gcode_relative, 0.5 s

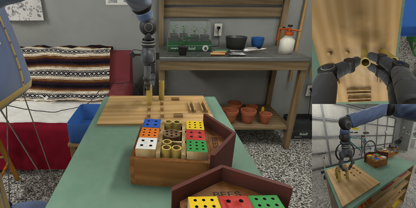R 699 179 947, -1 0 -100, 12 99 0, 15, tips 0 -19 176, 15 17 177, -15 19 178. Base. Camera 719 -958 1319, 1 92 -38, 100 -1 0

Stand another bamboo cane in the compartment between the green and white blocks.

G91 G1 X0.0 Y-1.3 Z42.5 A0.0 B0.0 C0.0 S0.0
M100 (thumb) 0.0 2.5 -0.5
M100 (index) 0.0 -0.6 -0.4
M100 (middle) 0.0 -2.7 -0.9
